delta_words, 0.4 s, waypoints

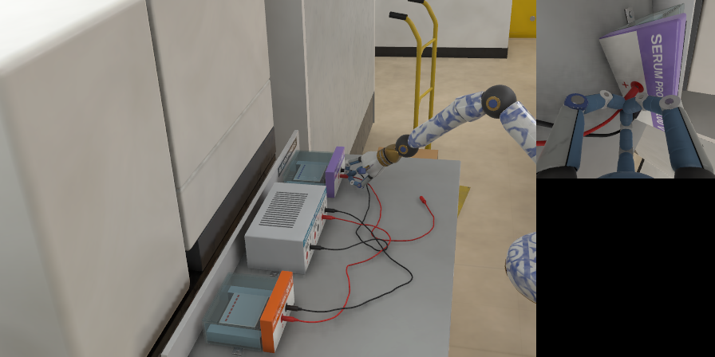R 199 1065 1999, -71 59 39, -11 -63 77, 1, tips 0 -9 133, 3 3 129, -9 6 133. Base. Camera 1109, -3 47 88, 100 7 0

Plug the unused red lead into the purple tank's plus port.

R left 13 up 2 away 3 tipaway 0 open 18t500522481i481487478m527484471 B500500500
